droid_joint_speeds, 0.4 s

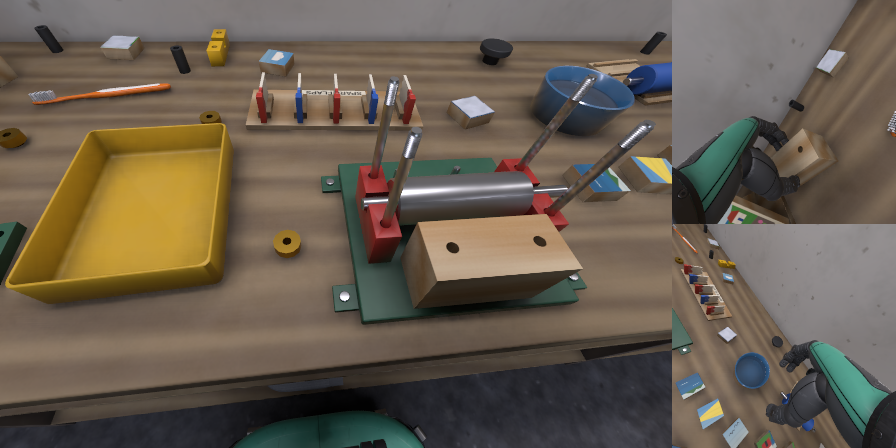R joints 115 68 -35 74 87 -113 -17, 503 -472 241, 0 0 -100, 91 42 0, 59, tips 15 10 124, 23 84 125, 6 84 126, -10 41 66, -21 39 59. L joints 95 45 -30 57 51 -83 -26, 714 482 63, 6 25 -97, -97 26 1, 44, tips 15 -17 124, 24 -76 125, 6 -76 125, -10 -41 57, -22 -41 51. Torso joints 97. Base. Head -7 36. Camera 230 -10 247, 56 -10 -82, -11 -99 4

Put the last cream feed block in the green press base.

[0.00, 0.00, 0.00, 0.00, 0.00, 0.00, 0.00, 0.39, 0.000, 0.000, 0.000, 0.000, 0.000, 0.000, 0.000, 0.000, 0.000, 0.000, 0.000, 0.000, 0.000, 0.000, 0.000, 0.26, -0.18, -0.07, -0.01, -0.13, -0.20, 0.17, 0.69, 0.000, 0.000, 0.000, 0.000, 0.000, 0.000, 0.000, 0.000, 0.000, 0.000, -0.003, -0.002, 0.000, 0.000, 0.000, 0.000, 0.000, 0.000, 0.000, 0.00, 0.00]
